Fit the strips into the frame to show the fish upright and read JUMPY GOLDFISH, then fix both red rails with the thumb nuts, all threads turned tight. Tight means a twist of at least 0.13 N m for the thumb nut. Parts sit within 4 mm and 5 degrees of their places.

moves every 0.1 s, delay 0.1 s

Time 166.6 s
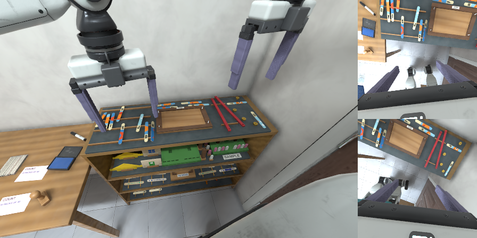C544 R552548337500600500592500539128e605488284 L467566315500600500592500539128e412512265 E477544

hold
B505500504
B517500513
B532501526
B545502536
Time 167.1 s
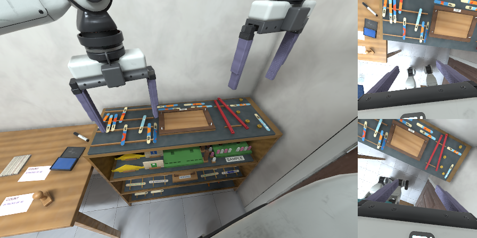C544 R552548337500600501592500539128e606488282 L467566315500600500592500539128e413512265 E477544

R497501502 B552502542
R498500501 L498500500 B554502544
B550502541
B541501533
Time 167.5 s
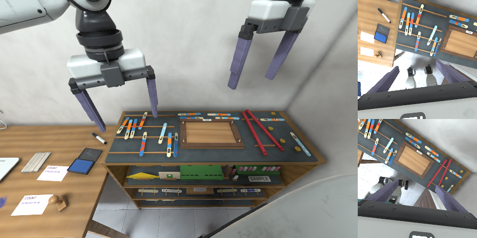C544 R552548337500600500592500539128e607488279 L466566315500600500592500539128e414512263 E477544

L501500499 B527500522
R502499498 B511500509
R503499497 L503499498 B502501496
B501500484
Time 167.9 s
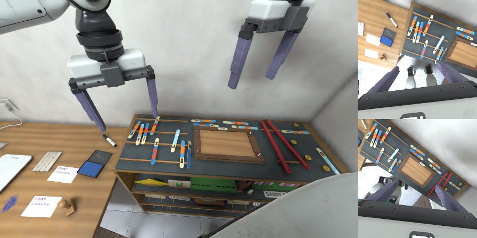C544 R552548337500600500592500539128e605488284 L467566315500600500592500539128e412512264 E477544

B504500473
B507500462
R501500500 L500500501 B509500452
L501499500 B511499443
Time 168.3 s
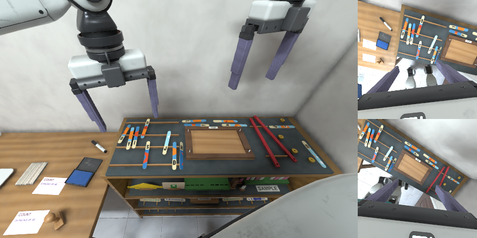C544 R552548337500600500592500539128e605488284 L467566315500600500592500539128e413512265 E477544

B513499436
R501501501 B514499431
B514499427
B515499424
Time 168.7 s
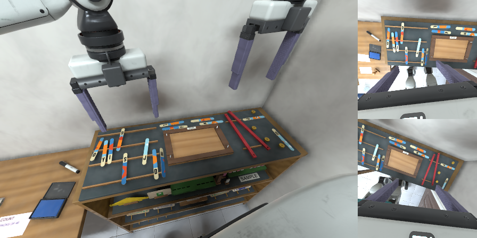C544 R553548337500600500592500539128e604488286 L467566315500600500592500539128e412512261 E477544

L501500500 B515499424
R500500500 B514499426
B513499430
B512499435
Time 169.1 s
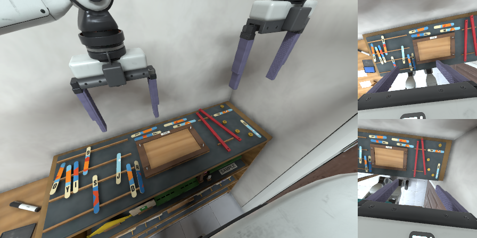C544 R553548337500600500592500539128e606488284 L467566315500600500592500539128e413512265 E477544

B511499441
B509500450
L499500500 B508500460
B506500470
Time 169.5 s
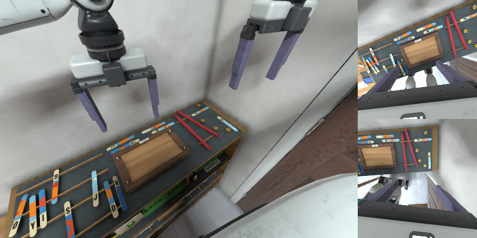C544 R553548337500600500592500539128e605488284 L467566315500600500592500539128e413512265 E477544

R499500500 B503500481
R499500500
R498499500 L499499499
hold
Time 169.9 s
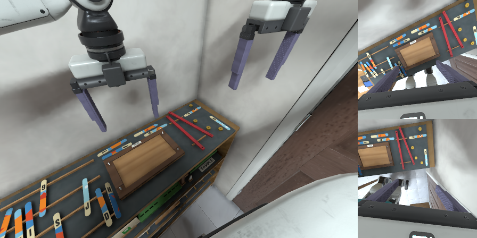C544 R552548337500600500592500539128e605488284 L467566315500600500592500539128e412512265 E477544

hold
hold
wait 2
E502501
E519509
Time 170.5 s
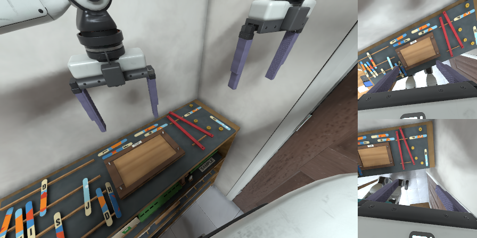C544 R552548337500600500592500539128e605488284 L467566315500600500592500539128e412512265 E477544

E546521
E572533
E582538
E570532
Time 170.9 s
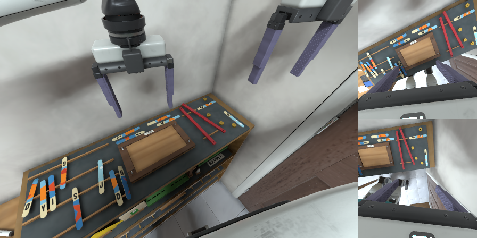C550 R573546325500600500598500520128e614486262 L485564321500600500598500520128e422510283 E489549

hold
hold
hold
hold
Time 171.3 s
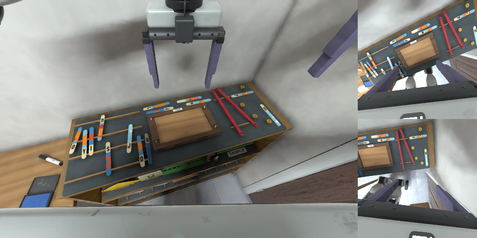C555 R590544311500600500600500501128e618484242 L502562323500600500600500501128e433508298 E500554

hold
hold
hold
R499507498500505500460 L492508498500499500460
R499515496500511500460 L483517496500499500460
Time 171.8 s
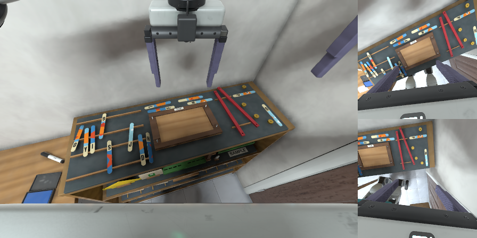C555 R590544310500600500600500499128e618484241 L503562323500600500600500500128e434508298 E500554

R498522494500517500460 L473527494500498500460
R497528492500522500500 L465534492500497500460
R496533491500525500460 L461538491500497500460
R496534491500526500460 L460540491500497500460
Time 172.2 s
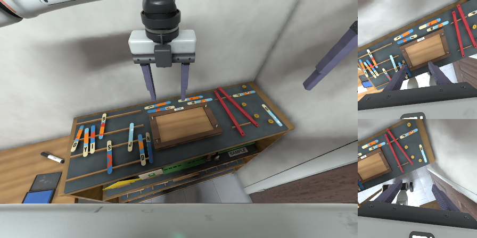C555 R589557307500600500594500466088e620486239 L488578320500600501600500505054e416516297 E500554

R497534491500526500460 L459540490499497500470e459517487
R497534491500526500460 L458540490499497500500
R496534490500526500463 L459540490500496500500
R497534490500526500500 L460540491500496501500
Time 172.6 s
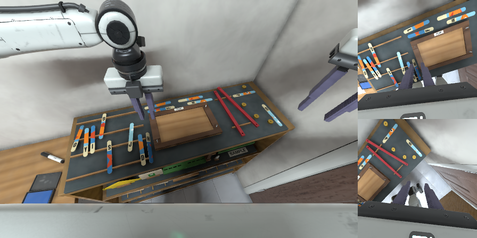C555 R587573302500600500573500432048e621487238 L469596315501600500600499510024e398525290 E500554

R497531491500524500500 L463536492500497501500
R498527493500521500500e496496504 L468530492500498500500
R498521495501516500500e496496504 L475524494500498500500
R498514496501511500500e498498503 L483517496
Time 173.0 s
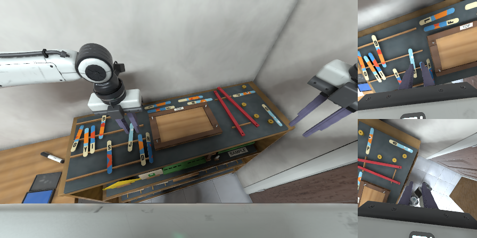C555 R587584299500600500550500414030e620486240 L456608312501600500599499513024e388531284 E500554

R499507498500506501500e499499501 L491509498
R500502500
hold
hold
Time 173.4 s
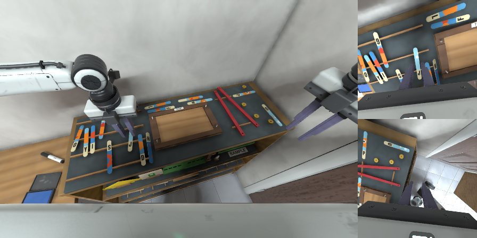C555 R586587299500600500543500410030e619485240 L453612311500600500599500514024e385533280 E500554

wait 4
R501500499
R502500499500501500500
R503499499501503501500
R505498500501505502500
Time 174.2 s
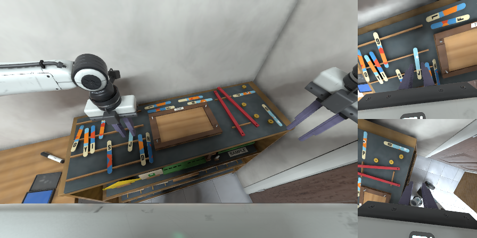C555 R587587298499600500543501409030e620486239 L453612311500600500599500514024e385533281 E500554

R505498499501505502500
R506499499502506503500
R506499499502507504500e510511485
R505499498502508504500e511513485
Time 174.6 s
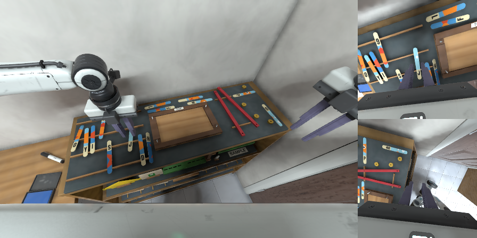C555 R589586298496600503536504407030e622487235 L453612311500600500599500514024e385533281 E500554

R504499498502508505500e510513484
R503500497502508506500e510515483
R502501497501509507500e511517484
R499503498501509508500e511520485
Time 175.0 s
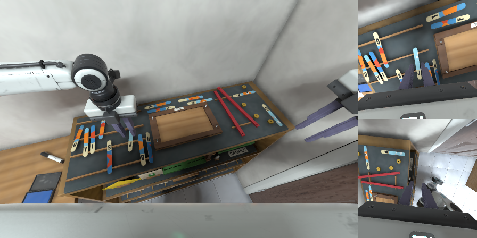C555 R591585297488599507523509403030e627494228 L453612311500600500599500514024e385533281 E500554

R496504499501508509500e511523486
R493504499501508509500e511525488
R489504500501507510500e511527490
R485505501501506510500e510529493
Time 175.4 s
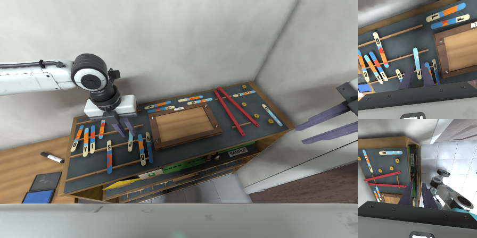C555 R589587297476596511509513401030e632504221 L453612311500600500599500514024e385533281 E500554

R482505502500505510500e509530497
R478504503499503511500e508531502
R474503504499501511500e507530506
R471502504499500510500e506529509
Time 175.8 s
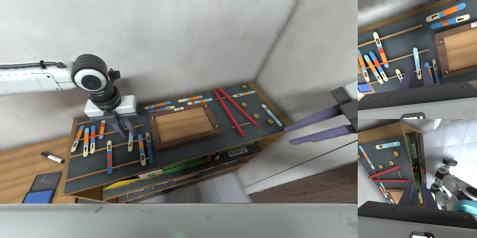C555 R581589297461591513499514401030e636517220 L453612311500600500599500514024e385533281 E500554

R469501504499499509500e504528515
R466500504498497509500e504526518
R465499503498496508500e501523523
R465498502498495506500e499520524
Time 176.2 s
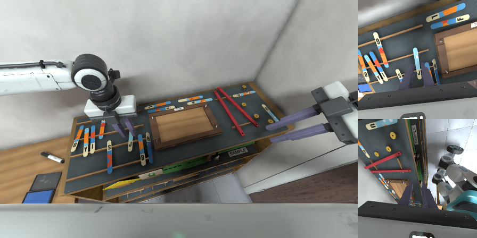C555 R567590299448585510499512401030e638529226 L453612311500600500599500514024e385533281 E500554

R466496501498494504500
R467496500498493502500
R469496499499492501500e494511532
R473496498499492499500e494494531
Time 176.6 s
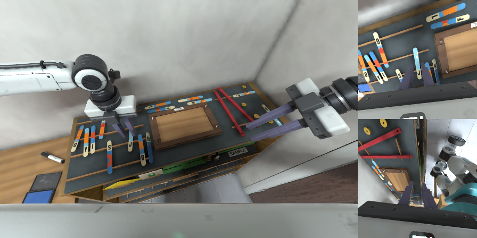C555 R550588299442582501509508401030e636540242 L453612311500600500599500514024e385533281 E500554

R476496497499492497500e494481531
R480498497499493495500
R485499496500493493500
R489500496500494492500
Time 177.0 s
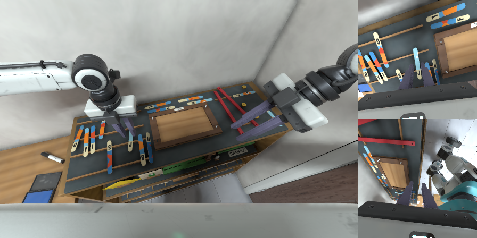C555 R540587298448585494521506402030e632535255 L453612311500600500599500514024e385533281 E500554

R493499498500495491500e489468522 Le500500501
R497500499501495490500e489458518
R502500500502496489500e486462516
R505500500501498489500e487473513
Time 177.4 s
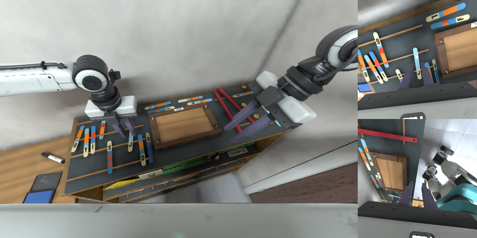C555 R538587297461592491530503405030e627522264 L453612311500600500599500514024e385533281 E500554

R508499502502499489500e488475510
R510499503502499489500e488475508
R511499503502499489500e488475506
R512499504503500489500e489476504
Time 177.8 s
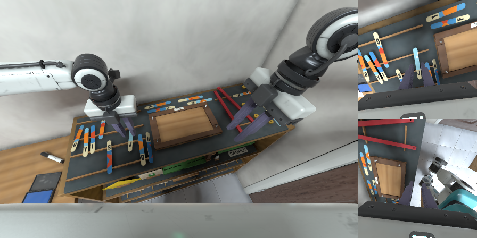C555 R541587298475597492532501405030e623514267 L453612311500600500599500514024e385533281 E500554

R513498505503501490500e490478502
R513497504502502492500e491480499
R512496504502502493500e492483498
R510496504502501493500e493485499
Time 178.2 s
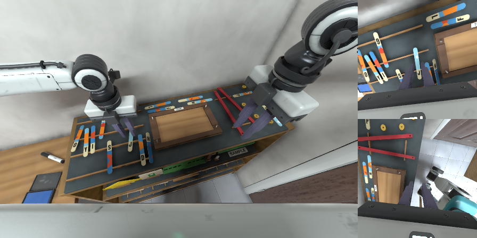C555 R547586300489599496530500405030e619504268 L453612311500600500599500514024e385533281 E500554

R509497503502501494500e494488499
R508498503502501495500e495490499
R506498502501501497500e496493499
R503499501e498496499
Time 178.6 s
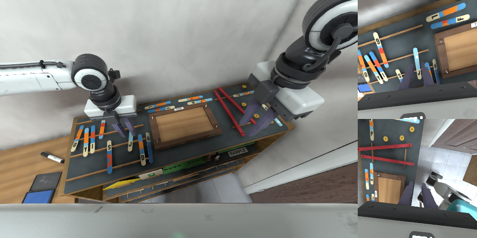C555 R551584301499600500528500404030e616498267 L453612311500600500599500514024e385533281 E500554

R501500500500500499500
R500500500
hold
hold
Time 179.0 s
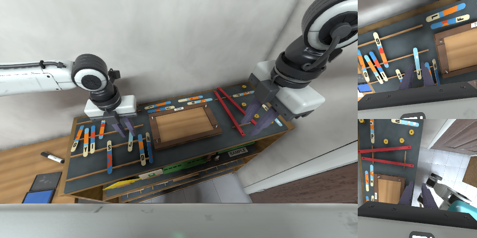C555 R551584301500600500528500404030e615497267 L453612311500600500599500514024e385533281 E500554

L500505500
L500509500499500500500
L500511500
L500510500
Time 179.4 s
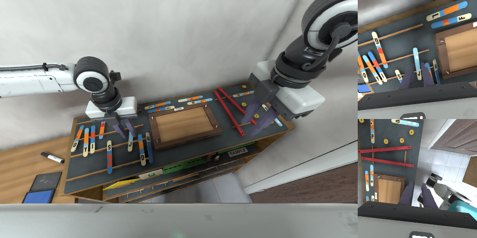C555 R551584302500600500528500404030e615497267 L453614311500600500599500514024e385534281 E500554

L500508500
L500505500
L500503500
hold
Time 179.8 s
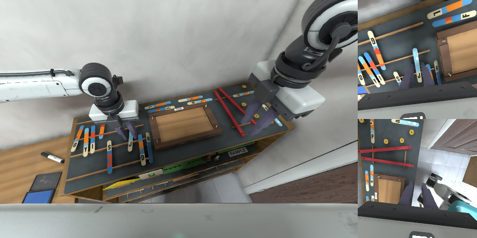C555 R551584302500600500528500404030e615497267 L453618311500600499599500514024e386536281 E500554

hold
hold
L500501500
L500503500
L500504500
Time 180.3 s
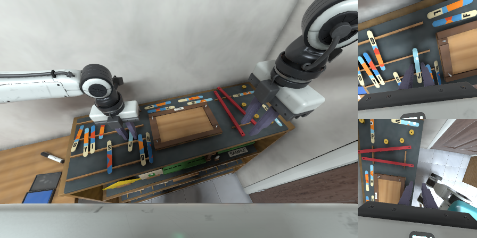C555 R551584302500600500528500404030e615497267 L453618311500600499599500514024e386536281 E500554

L500504500
L500504500e501499501
L500506500e501499501
L500500500e499503499
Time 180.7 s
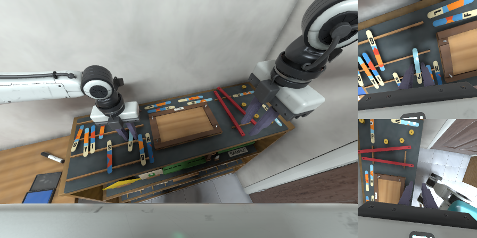C555 R551584302500600500528500404030e615497267 L453619312500600500599500514024e386536282 E500554

Le499503499
hold
hold
hold
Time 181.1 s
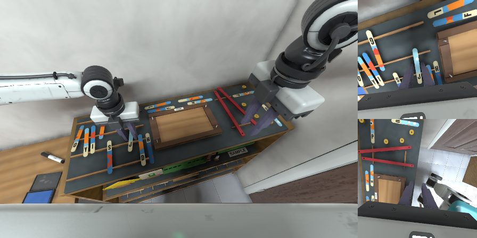C555 R551584302500600500528500404030e615497267 L453619311500600500599500514024e386536281 E500554

hold
L500496499
L500493499501500500476
L500495500
hold
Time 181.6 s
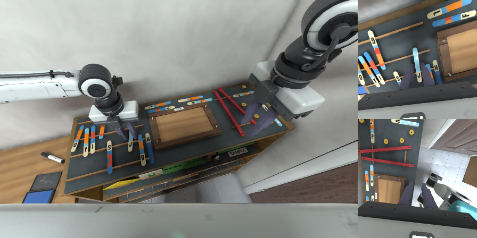C555 R551584302500600500528500404030e615497267 L453617311500600500599500514024e385536281 E500554

hold
hold
L500500500
L500498500
L500490500
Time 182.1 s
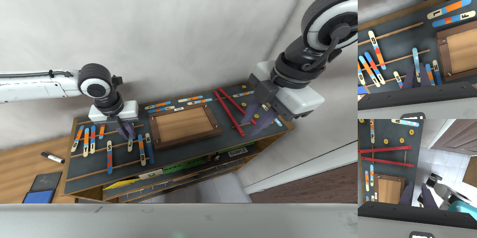C555 R551584302500600500528500404030e615497267 L453617311500600500599500514014e385536281 E500554

L502482501
L510480503500499500500
L520483506500497500500
L532490510500495500500
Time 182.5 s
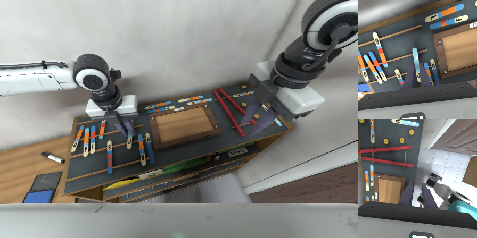C555 R551584302500600500528500404030e615497267 L455611312500600501599500515014e386533282 E500554

L542495513500494500500
L543500512500494500500e539499526
L539502512500495500500e534500520
L530507510501496499500e527504514
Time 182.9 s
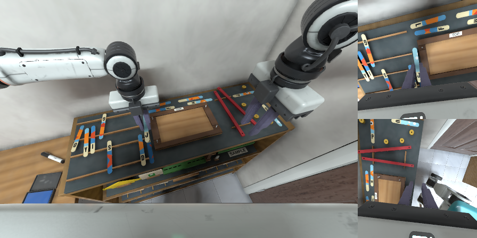C555 R551585302500600500528500404030e615497267 L471608317499600500597501523014e401533293 E500554

L521510506501497499500e519506509
L511507503e510503504
L504503501
hold
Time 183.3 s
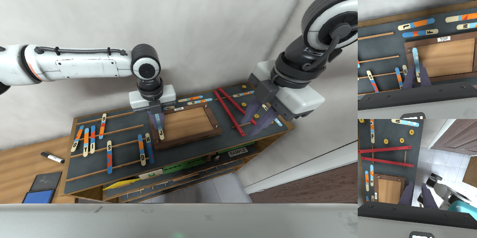C555 R551584302500600500528500404030e615497267 L481611320500600500596500527014e410534297 E500554

hold
hold
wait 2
L500503500
L500506500499499500500
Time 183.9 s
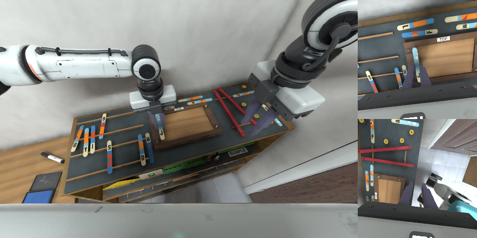C555 R551584302500600500528500404030e615497267 L481611320500600501596500527014e410534297 E500554

L500507500
L500506500500500500500
L500504500
L500503500
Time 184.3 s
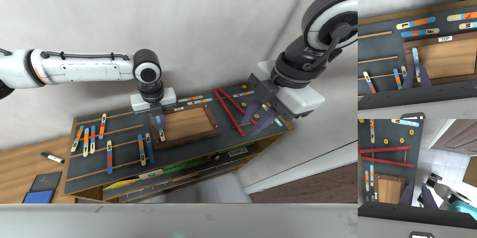C555 R551584302500600500528500404030e615497267 L481614320500600500596500528014e410535297 E500554

hold
L500501501500500500510
L500500500500500500505
L500500500
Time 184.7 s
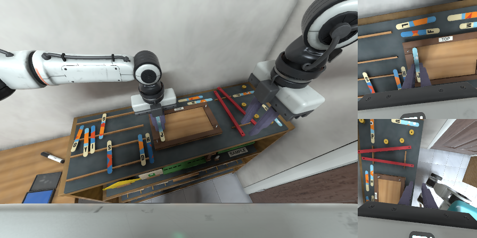C555 R551584302500600500528500404030e615497267 L481615320500600500596500528014e410536297 E500554

hold
hold
hold
L500499500
L500492500
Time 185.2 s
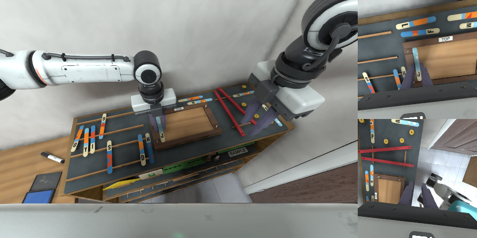C555 R551584302500600500528500404030e615497267 L481615320500600500596500528019e410536297 E500554

L499486498
L491485490500500500503
L481488481
L472493472
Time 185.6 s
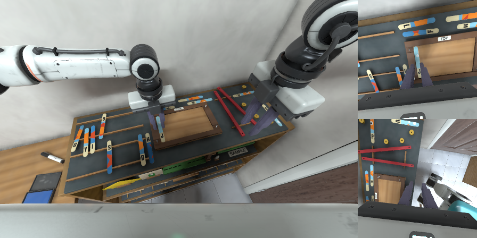C555 R551584302500600500528500404030e615497267 L479610318500600500596500528019e408533296 E500554

L467499467
L471507470e471500481
L479512478e481503486
L489509489e492502493
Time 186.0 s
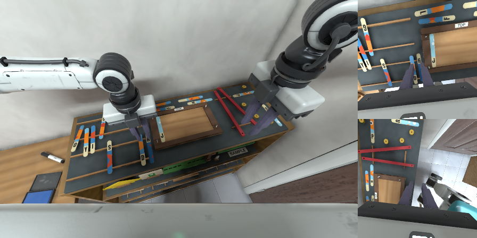C555 R551585302500600500528500404030e615497267 L466610304500600501596499528022e392534287 E500554

hold
hold
hold
hold
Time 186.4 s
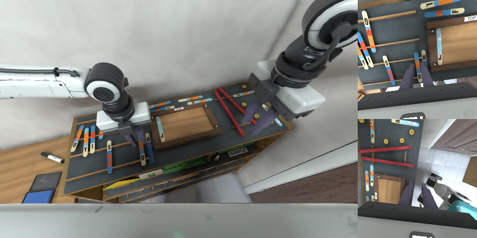C555 R551584302500600500528500404030e615497267 L464611302500600500596500528022e391533286 E500554

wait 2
L500503500
L500506500
L500507500
L500507500
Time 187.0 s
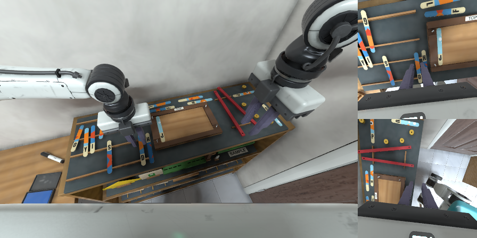C555 R551584302500600500528500404030e615497267 L464613303500600500596500528022e392534286 E500554

L500507500
L500507500
L500505500
L500503500
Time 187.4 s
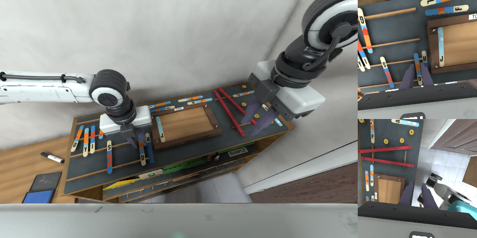C555 R551584302500600500528500404030e615497267 L464616303500600500596500528022e392535286 E500554

L500502500
L500501500500500500478
hold
hold
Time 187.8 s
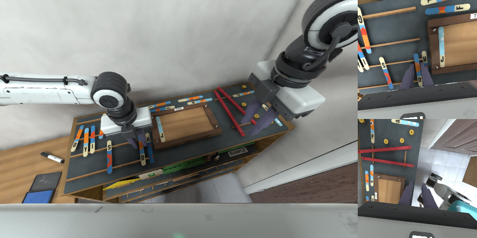C555 R551584302500600500528500404030e615497267 L464617303500600500596500528022e392536286 E500554

hold
R501501502500500500496 L500499500
R504504511e503511506 L500491500
R509509523e503517510 L502482501
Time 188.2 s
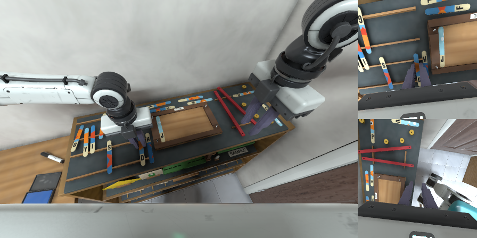C555 R552584302500600500528500404030e615497267 L464617303500600500596500528014e392536286 E500554

R514516537e499515513 L510479506
R518520548e494513516 L521481512
R521522555e490513519 L533487521
R522523558e488515521 L543493527
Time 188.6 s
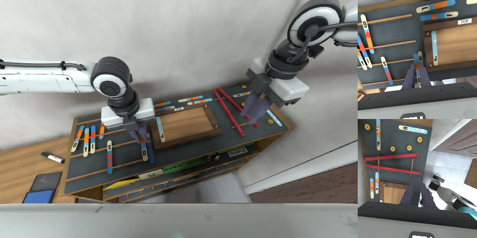C555 R558592320500600499528499404026e613506275 L471608307500600500596500528014e400531292 E500554

R522523559e484517524 L549497530
R522523559e481519525 L551498532
R522523559e477521526 L551500532
R521522558 L551502532
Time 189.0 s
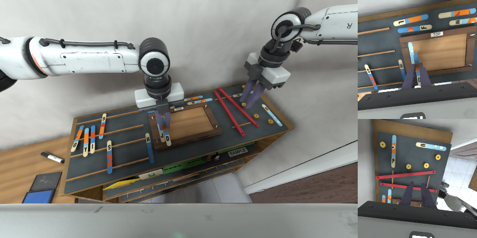C555 R568602345500600498528498404026e605514287 L492606320499600499596501528014e423532301 E500554

R519515553 L547504529
R517510547 L541505525
R513512537 L531509520
R509516526 L521513515
